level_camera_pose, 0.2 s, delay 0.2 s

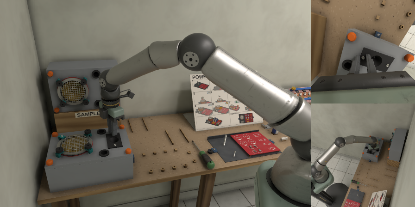R -155 530 791, 0 100 0, 66 0 -75, 16. Base. Camera 670, 2 45 89, 100 -4 0
R461633448500600500566500425016 B500500500

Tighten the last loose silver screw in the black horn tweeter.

R461632448500600500600500502016
